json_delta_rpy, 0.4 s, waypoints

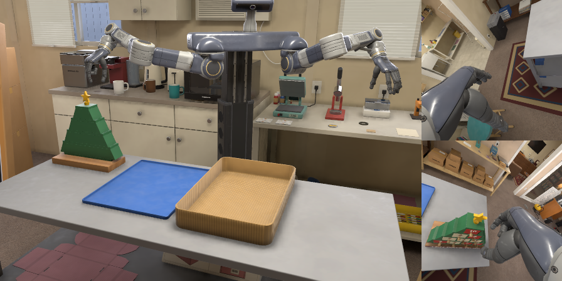R -104 -681 361, 10 -3 -99, 47 -88 7, 28, tips 15 17 124, 15 77 125, 6 43 74, -10 40 66, -22 39 60. L 366 472 335, 0 0 -100, -100 0 0, 96, tips 15 12 123, 21 -106 124, 4 -106 125, -13 -107 122, -28 -104 102. Base. Camera 1631 -737 629, -90 31 -32, 32 95 0

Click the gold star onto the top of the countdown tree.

{"right": {"position": {"x": -45.3, "y": 37.0, "z": -35.6}, "rotation": {"roll": 3.0, "pitch": -4.5, "yaw": -25.4}, "grip": 0.29, "thumb": {"thumb_x": 0.1, "thumb_y": 0.1, "thumb_z": 0.0}, "index": {"index_x": 0.0, "index_y": -0.2, "index_z": 0.0}, "middle": {"middle_x": -0.1, "middle_y": 0.1, "middle_z": 0.2}, "ring": {"ring_x": 0.0, "ring_y": 0.0, "ring_z": 0.1}, "little": {"little_x": 0.4, "little_y": 0.4, "little_z": -0.4}}, "left": {"position": {"x": 0.0, "y": -0.1, "z": 0.4}}}
